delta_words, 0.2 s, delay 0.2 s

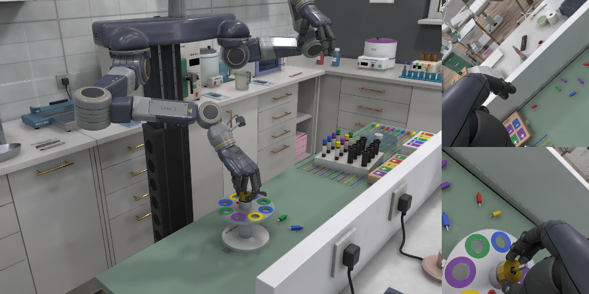R 55 528 960, 0 100 0, 74 0 -68, 22, tips 13 28 124, 24 66 125, 4 64 124, -10 43 55, -22 42 51. L 288 193 1283, 0 100 0, -59 0 80, 96, tips 15 12 123, 23 -106 124, 6 -106 125, -10 -40 67, -21 -39 60. Base. Camera 677, -1 38 93, 100 2 0

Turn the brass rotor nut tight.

R right 0 cw 46 close 15t507540481i497478491m501482491r500500500l500500500 L right 0t500500500i499500500m500500500r500500500l500500501 B500500500
